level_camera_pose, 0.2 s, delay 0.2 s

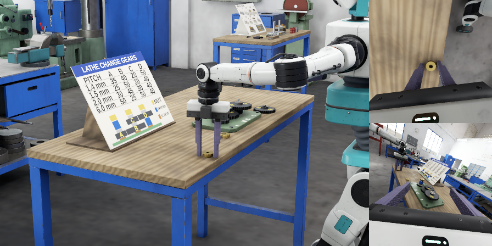R 422 405 2276, -90 7 -44, -44 -22 87, 128. L 77 565 1731, 0 100 0, 97 0 -25, 43. Base. Camera 1441, 0 26 97, 100 0 0
R606601819410507456456478587128 L519641683500600500597500475043 B500500500

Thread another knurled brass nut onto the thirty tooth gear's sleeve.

L519640683500600500597500475000
